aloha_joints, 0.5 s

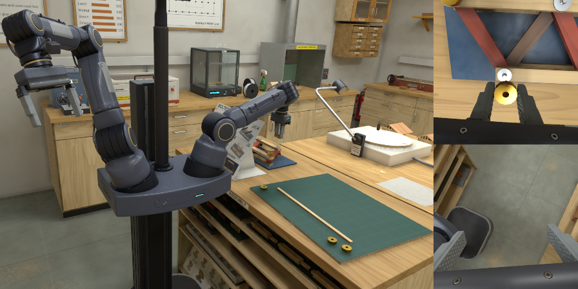R joints 25 -25 -7 95 2 89 -66, 255 -389 441, 35 20 -91, 50 -86 0, 110. L joints 87 49 -65 60 59 80 128, -157 717 127, 1 0 -100, -100 4 -1, 29. Torso joints 588. Base. Camera 1159 -488 675, -80 50 -33, 51 86 4
[1.513, 0.859, -1.131, 1.051, 1.024, 1.392, 2.234, 0.26, 0.441, -0.437, -0.126, 1.652, 0.033, 1.552, -1.152, 1.00, 0.588, 0.000, 0.000, 0.000]

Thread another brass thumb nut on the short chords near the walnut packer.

[1.504, 0.899, -1.106, 1.079, 1.046, 1.325, 2.223, 0.16, 0.441, -0.438, -0.126, 1.652, 0.033, 1.552, -1.152, 1.00, 0.588, 0.000, 0.000, 0.000]
